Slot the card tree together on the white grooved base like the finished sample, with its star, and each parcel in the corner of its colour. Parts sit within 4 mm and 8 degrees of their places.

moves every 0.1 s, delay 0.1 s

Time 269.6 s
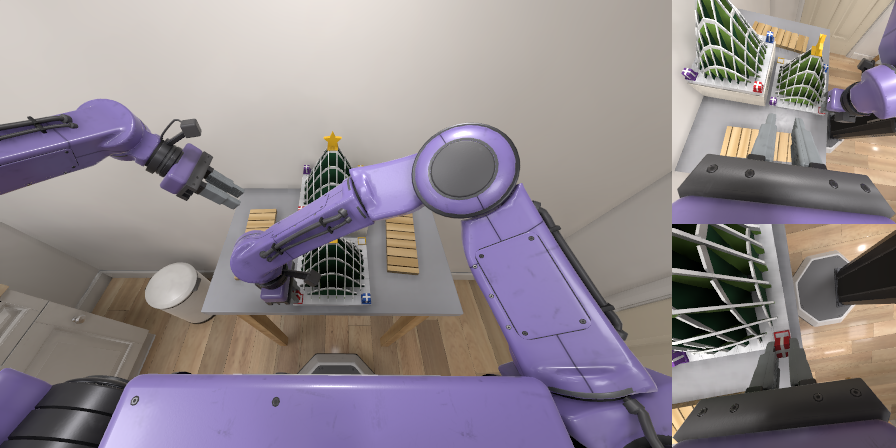C555 R476643299516599499499499400018e537542301 L449592337565576499499500400024e381533262 E500554

hold
hold
hold
hold
R501500501
R501502501
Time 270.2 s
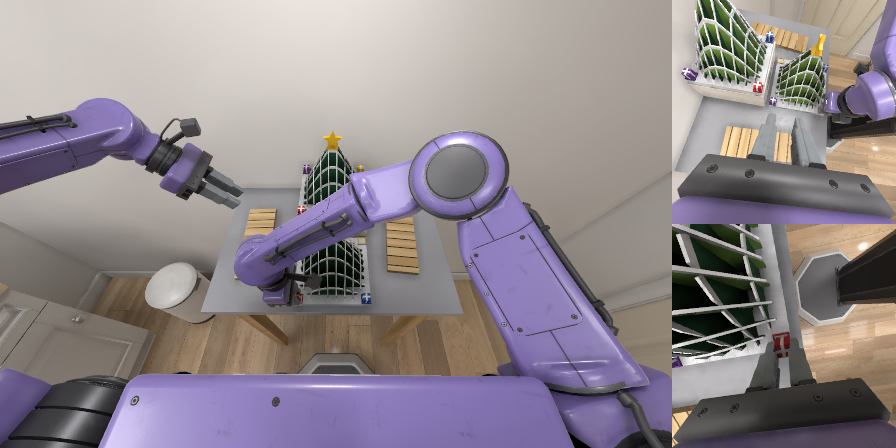C555 R476644299516599499499500400018e538543301 L449591337565576499499500400024e381533262 E500554

R501503501501500500500
R500505501e500506503
R499504500e502509505
R498503500e504511506
R499502500500500504500e509507506
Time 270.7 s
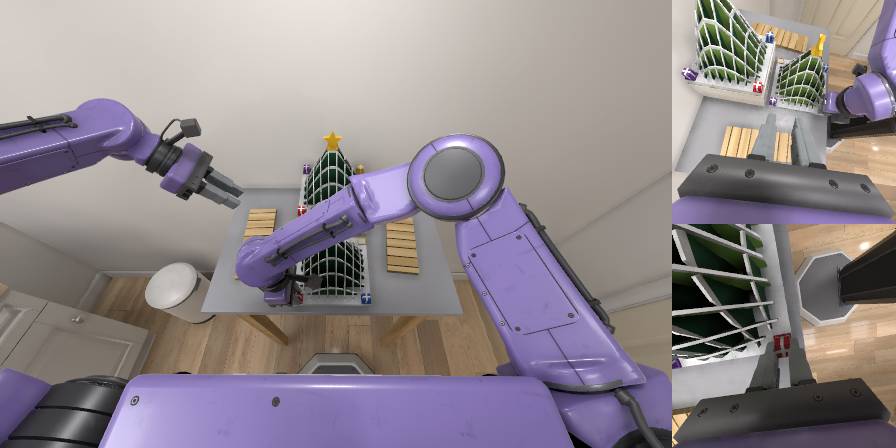C555 R476645300516599500498500400018e538546303 L449592337565576499499500400024e381533262 E500554

R500502500500500509500e518504508
R501502500500500512500
R501502500500500512500
R501502500500500508500
hold
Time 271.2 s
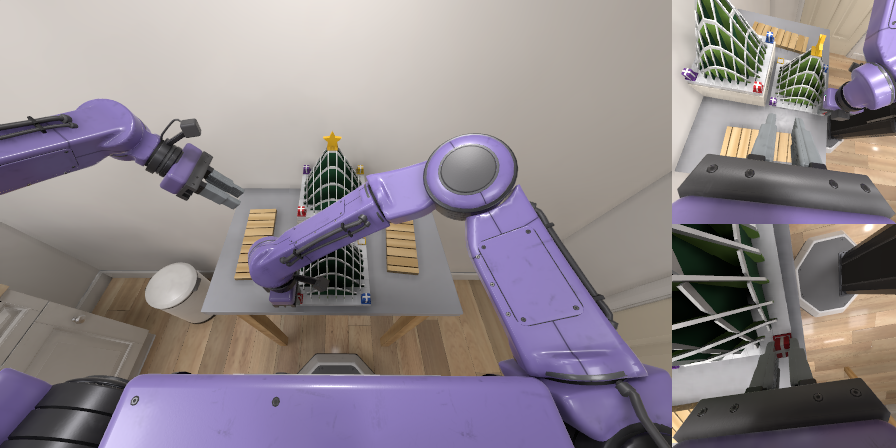C555 R476646300502600500498500400018e546546306 L449591337565576499499500400024e381533262 E500554

hold
hold
R500501500500500500510
R500501500500500500506
hold
